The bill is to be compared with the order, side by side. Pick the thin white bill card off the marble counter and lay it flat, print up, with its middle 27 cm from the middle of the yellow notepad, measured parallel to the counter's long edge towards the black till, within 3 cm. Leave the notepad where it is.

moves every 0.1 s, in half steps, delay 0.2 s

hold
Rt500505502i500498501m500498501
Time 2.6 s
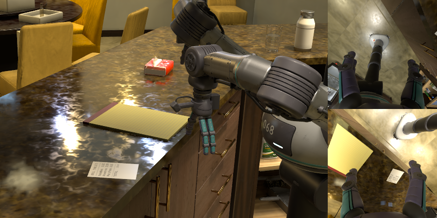C521 R522610613500600500538500408083t500450596i508549597m492549597e520569557 L523618504500600500462500592083t500550596i508451597m492451597e555573459

Rt500521507i500487505m500487505
Rt500543505i500472507m500472507
Rt500560495i500464505m500464505
Rt500558483i500467502m500467502
hold
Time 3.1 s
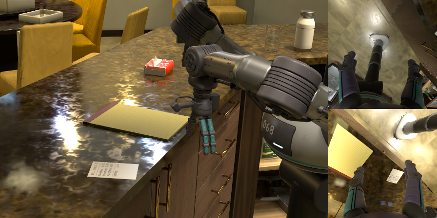C521 R522610613500600500538500408044t500478603i508533603m492533603e520569557 L523619504500600500462500592083t500550596i508451597m492451597e555573459

hold
Ri500495499m500495499
Rt500512492i500494499m500494499
R491506492494508502500t500513491
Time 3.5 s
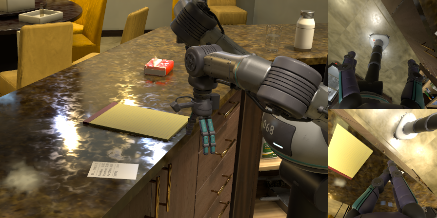C521 R522610613500600500538500408000t500514595i508514604m492514604e520569557 L523619504500600500462500592083t500550596i508451597m492451597e555573459

R478516482487520504500t500512492
R461530468478532509500
R446544456470546511500t500512491
R438554450466552513500t500511493
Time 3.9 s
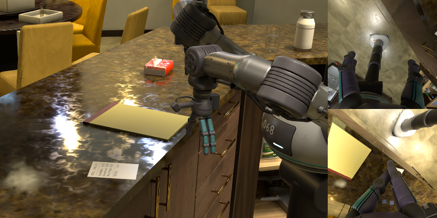C521 R519612610497600494529495404000t500514595i508514604m492514604e519570557 L523619504500600500462500592083t500550596i508451597m492451597e555573459

R438560448464552513500t500512491
R443562451466552513500t500511492i500495499m500495499
R446562454468550510500t500512491i500495499m500495499
R446564454468548512500t500511492i500495499m500495499
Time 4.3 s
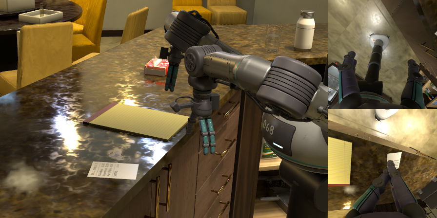C521 R505624599482594473494471404000t500513595i508514604m492514604e515576556 L523619504500600500462500592083t500550596i508451597m492451597e555573459

R448568455468546512500t500513491i500495499m500495499
R451570459470546511500t500512492
R452572461470544511500
R454572460472544511500
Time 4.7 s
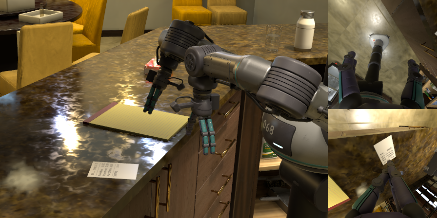C521 R494639589462584461466449421000t500513595i508514604m492514604e513581555 L523619504500600500462500592083t500550596i508451597m492451597e555573459

R456572461472542511500t500511493i500496499m500496499
R459576463474540510500t500512492i500496498m500496498
R460578464476538510500t500510493
R466570473479532507500t500510493
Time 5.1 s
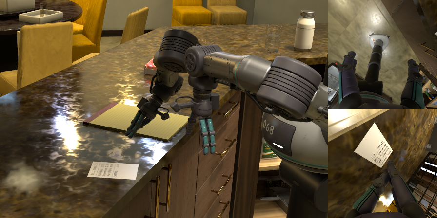C521 R483654581443572460450431448000t500514595i508514604m492514604e510588557 L523619504500600500462500592083t500550596i508451597m492451597e555573459

R477552480485524505500t500508494
R488530489491514505500t500509493i500495499m500495499
R496512495t500508494
hold
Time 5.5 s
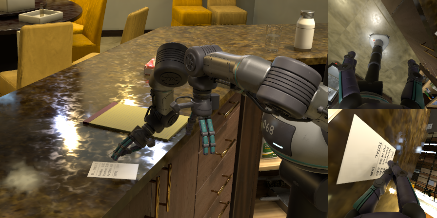C521 R477668575432564464444423470000t500516593i508515603m492515603e509596559 L523619504500600500462500592083t500550596i508451597m492451597e555573459

Rt500509494
hold
R489498491t500508494
R469498474t500507495e501500477
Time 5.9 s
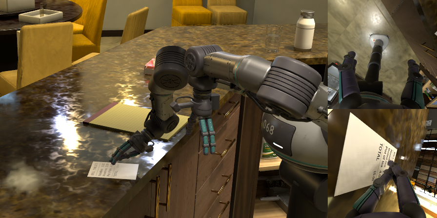C521 R476669575431563464444422471000t500517593i508515603m492515603e509596559 L523619504500600500462500592083t500550596i508451597m492451597e555573459

R469500474499498498500
R485500486t500507494
hold
Ri500495500m500495500
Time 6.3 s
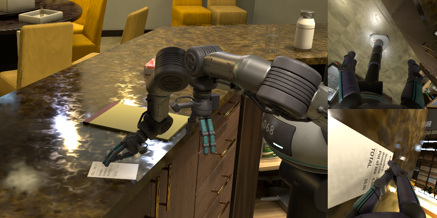C521 R471669571432563463444422471000t500517593i508515603m492515603e509596556 L523619504500600500462500592083t500550596i508451597m492451597e555573459

Rt500509492
R500502500
R500506500i500495500m500495500
R502510499
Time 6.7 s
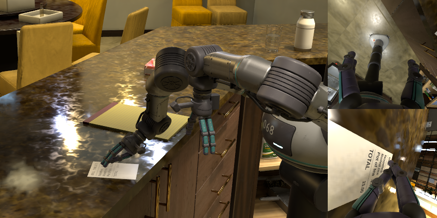C521 R471669571432563463444422471000t500516593i508515603m492515603e509596556 L523619504500600500462500592083t500550596i508451597m492451597e555573459

R502512499i500496500m500496500
R501512502t500509492
R501510502
R500510500
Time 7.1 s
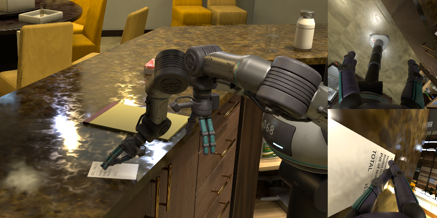C521 R471671571432563463444423471000t500516593i508516604m492516604e509599556 L523619504500600500462500592083t500550596i508451597m492451597e555573459

R500512500t500508493
R500512500t500509492i500495499m500495499
R502510499
R502512499t500508493i500495499m500495499
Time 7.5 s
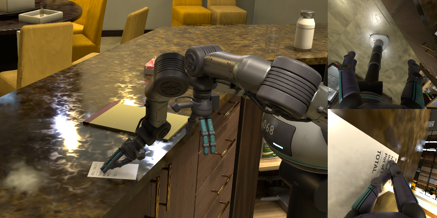C521 R471673571432563463444422471000t500516593i508516604m492516604e508601557 L523619504500600500462500592083t500550596i508451597m492451597e555573459

R500498500t500509493i500493499m500493499
Rt500507494i500490498m500489498
Rt500508493i500490498
Rt500508493i500494499m500494499
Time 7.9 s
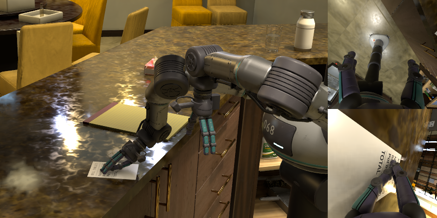C521 R472674571432563463444422471000t500517592i508517604m492517604e508601557 L523619504500600500462500592083t500550596i508451597m492451597e555573459

Rt500506494m500492499
Rt500507494i500494499m500493499
R503500501t500506495i500494499m500494499
R512500511
